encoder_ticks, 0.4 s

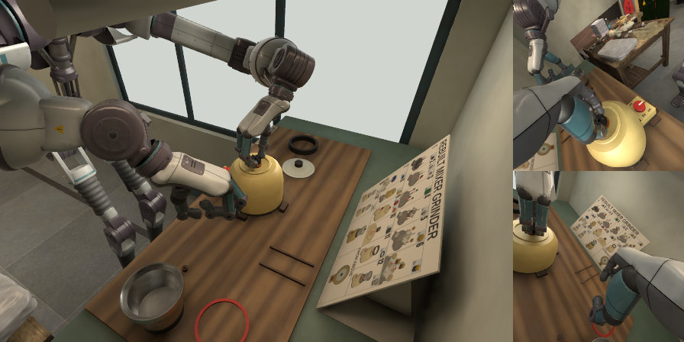R joints 124 54 -119 104 79 -38 26, 744 -215 197, 0 0 -100, 86 51 0, 22, tips 24 29 133, 25 88 135, 9 54 93. L joints 79 32 -57 89 96 -84 -54, 695 44 172, -1 0 -100, 23 97 0, 22, tips 22 -35 153, 33 -78 154, 9 -77 154. Torso joints 517. Base. Camera 1026 -508 629, -40 67 -62, 87 50 -2
3456,2660,696,3237,2947,1618,2349,22,24,29,133,25,88,135,9,54,93,2951,2413,1396,3056,3138,1097,1429,22,22,-35,153,33,-78,154,9,-77,154,517,0,0,2048

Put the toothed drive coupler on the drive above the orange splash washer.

3455,2659,695,3236,2947,1619,2350,22,24,29,133,25,88,135,9,54,93,2984,2362,1369,2966,3200,969,1208,8,22,-46,151,32,-73,152,8,-71,152,518,0,0,2048
